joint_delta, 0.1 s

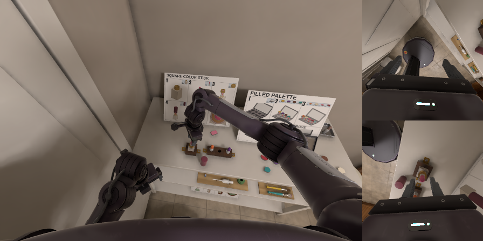R joints 57 12 -70 57 -80 -34 19, 524 -59 949, 0 0 -100, 95 30 0, 40. L joints -25 13 -24 132 6 -104 53, 285 132 1014, 0 -1 -100, 53 -85 0, 110. Torso joints 929. Base. Camera 130 0 1632, 61 -1 -80, -1 -100 0

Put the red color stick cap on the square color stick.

R548526423553498571401500 B500500500
